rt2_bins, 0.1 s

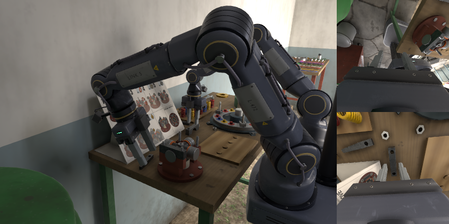R 559 -196 909, 0 0 -100, -100 -1 0, 32. L 392 352 1024, -31 -25 -92, 26 -95 17, 54. Base. Camera -25 840 1375, 54 -77 -34, -82 -58 1

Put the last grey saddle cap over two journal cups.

0 128 128 128 128 128 128 181 128 128 128 128 128 128 129 128 128 128
